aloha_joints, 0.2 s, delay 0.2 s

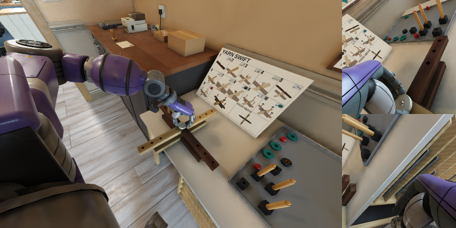R joints -33 37 -18 134 -146 5 -97, 172 -53 17, 23 96 -15, 70 -27 -66, 5, tips 15 37 124, 21 56 125, 4 56 125, -13 57 121. L joints 110 83 -97 122 80 -37 -6, 439 255 89, 1 1 -100, -71 71 0, 28, tips 15 -24 125, 24 -67 126, 7 -67 126, -10 -41 62. Torso joints 325. Base. Head 45 47. Camera 170 56 505, 48 48 -73, 71 -71 0
[1.918, 1.441, -1.692, 2.130, 1.405, -0.648, -0.101, 0.30, 0.015, -0.024, 0.125, 0.024, -0.067, 0.126, 0.007, -0.067, 0.126, -0.010, -0.041, 0.062, -0.569, 0.652, -0.307, 2.337, -2.555, 0.086, -1.692, 0.05, 0.015, 0.037, 0.124, 0.021, 0.056, 0.125, 0.004, 0.056, 0.125, -0.013, 0.057, 0.121, 0.325, 0.000, 0.000, 0.000, 0.787, 0.819]

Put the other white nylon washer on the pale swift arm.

[1.899, 1.432, -1.700, 2.119, 1.385, -0.627, -0.096, 0.14, 0.016, -0.030, 0.123, 0.023, -0.064, 0.125, 0.007, -0.064, 0.125, -0.010, -0.041, 0.062, -0.569, 0.652, -0.307, 2.337, -2.555, 0.086, -1.692, 0.05, 0.015, 0.037, 0.124, 0.021, 0.057, 0.125, 0.003, 0.056, 0.125, -0.013, 0.057, 0.121, 0.325, 0.000, 0.000, 0.000, 0.786, 0.819]
